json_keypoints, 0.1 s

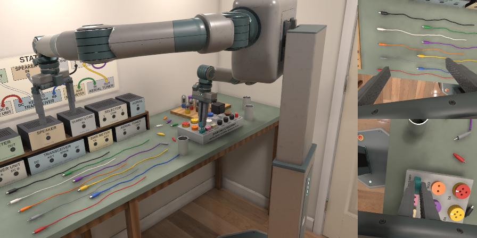R 370 -126 927, 3 11 -99, 96 -26 0, 12. L 653 502 1142, 0 0 -100, 0 -100 0, 128. Base. Camera -340 1255 1577, 49 -79 -37, -86 -51 -3
{"right": {"points": [366.5, -139.6, 1046.6, 354.9, -122.0, 927.4, 385.5, -130.3, 927.4]}, "left": {"points": [653.0, 502.1, 1262.2, 653.0, 428.1, 1142.3, 652.7, 576.1, 1142.2]}, "base": [0.0, 0.0, 0.000]}

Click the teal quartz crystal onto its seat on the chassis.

{"right": {"points": [366.1, -139.5, 1034.9, 360.3, -123.4, 915.7, 379.6, -128.6, 915.8]}, "left": {"points": [652.8, 501.9, 1262.3, 652.9, 428.0, 1142.3, 652.6, 576.0, 1142.4]}}
